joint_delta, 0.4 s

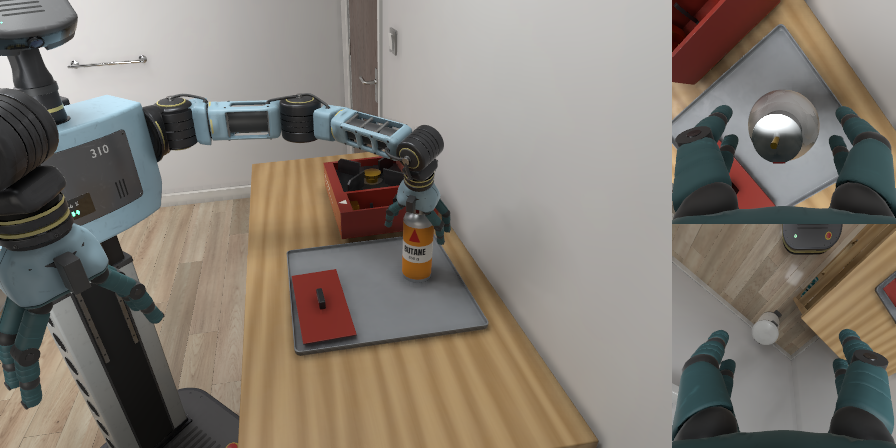R joints 128 33 -114 74 -60 98 126, 530 -209 350, 0 0 -100, 0 100 0, 112, tips 19 -66 131, 19 66 131, -19 66 131, -19 -66 131. L joints 87 48 -87 56 -107 99 14, 553 469 149, -14 29 -95, 99 13 -10, 108, tips 18 62 131, 19 -62 131, -19 -62 131, -19 61 131. Torso joints 747. Camera 955 -316 685, -54 67 -52, 80 60 -5

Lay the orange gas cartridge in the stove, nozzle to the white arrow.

R500501500501500500500500 L491397355560304577598499t500500500i500500500m500500500r500500500
